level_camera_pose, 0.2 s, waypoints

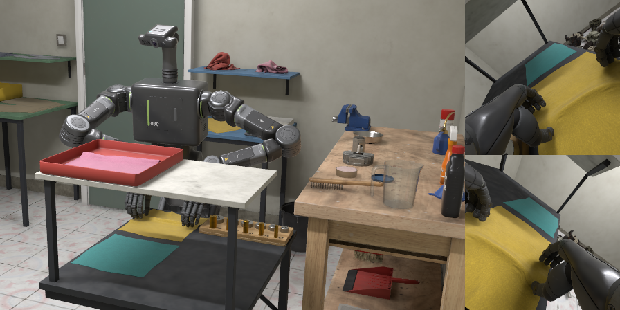R -309 747 1982, 4 98 -18, -28 -16 -95, 43, tips 15 18 124, 21 76 125, 4 76 125, -13 77 121, -28 79 109. L -133 747 1920, -14 98 -12, 35 16 92, 44, tips 15 -17 124, 21 -76 126, 4 -76 125, -12 -77 121, -28 -79 109. Base. Camera 767, 1 25 97, 100 -3 0
R423687745504598482472484405043t500500500i500500500m500500500r500500500l500500500 L467687730486598488535516592044t500500500i500500500m500500500r500500500l500500500 B500500500

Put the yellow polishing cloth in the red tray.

R423687747504598482472484405053t499490501i500499500 L467688732486598489535516592053t500508500
